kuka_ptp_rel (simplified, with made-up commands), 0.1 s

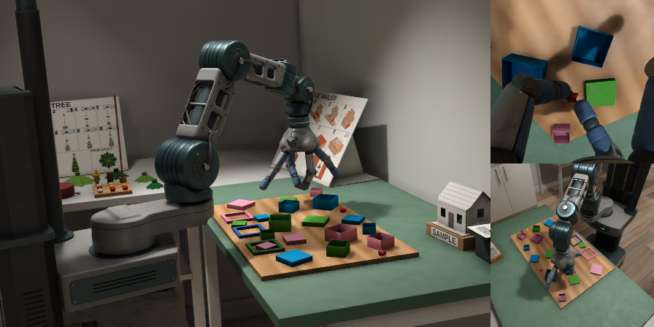R joints 0 -20 25 92 0 63 -71, 616 139 77, 0 0 -100, -1 100 0, 14, tips 0 -16 157, 120 0 142, 0 16 157, -118 0 143. Torso joints 483. Base. Camera -341 -1416 535, 44 87 -21, 89 -46 -6

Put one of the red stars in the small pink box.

PTP_REL {A1 -1.42, A2 1.40, A3 4.79, A4 -7.43, A5 -0.57, A6 2.73, A7 -1.27}
GRIP(10.6)
